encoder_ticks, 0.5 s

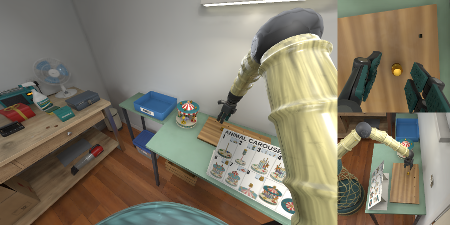R joints 127 -9 -10 85 26 -42 115, 873 -205 133, 6 6 -100, 74 -67 0, 50. Torso joints 671. Camera 133 23 712, 76 21 -62, 27 -96 0
3493,1948,1932,3010,2338,1566,3352,50,671

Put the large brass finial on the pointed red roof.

3436,1943,1910,2978,2297,1558,3362,50,671
